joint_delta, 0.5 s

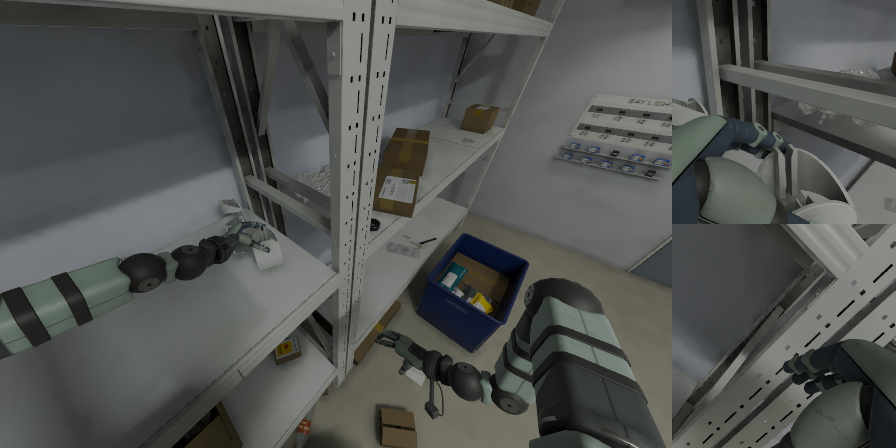R joints 91 39 -4 116 -71 18 -101, 382 -190 850, 25 35 -90, 76 51 40, 81, tips 13 -10 103, 18 89 104, 3 90 105, -11 90 102. L joints 112 54 57 106 9 16 -15, 618 145 1122, 31 -74 -59, -95 -27 -16, 71, tips 12 2 106, 20 -81 106, 5 -82 106, -8 -34 55. Torso joints 803. Base. Head -6 39. Camera 140 -9 1547, 77 -8 -63, -10 -99 0

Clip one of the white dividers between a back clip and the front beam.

L500500500500500500500463t500484499i500518500m501521500r500500500 E500500
